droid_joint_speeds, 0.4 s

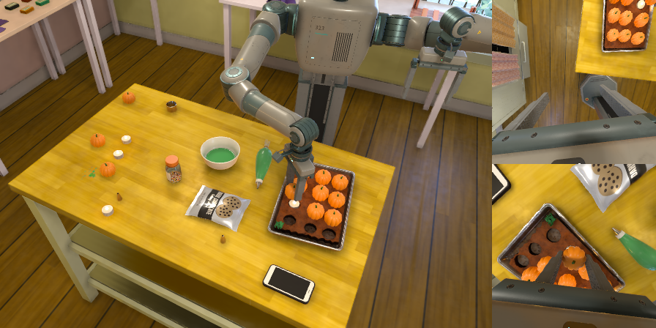R joints 82 14 -80 68 -100 95 -68, 723 -60 83, -1 -1 -100, -85 -52 1, 56. L joints 115 63 -84 125 117 -106 67, 429 327 323, 0 0 -100, 0 -100 0, 128. Torso joints 778. Base. Camera 1614 -67 1075, -70 -13 -71, -19 98 2

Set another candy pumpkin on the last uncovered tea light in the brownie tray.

[-0.02, -0.03, 0.00, -0.05, 0.00, -0.03, -0.04, 0.59, 0.00, 0.00, 0.00, 0.00, 0.00, 0.00, 0.00, 0.00, 0.000, 0.000, 0.000, 0.000]
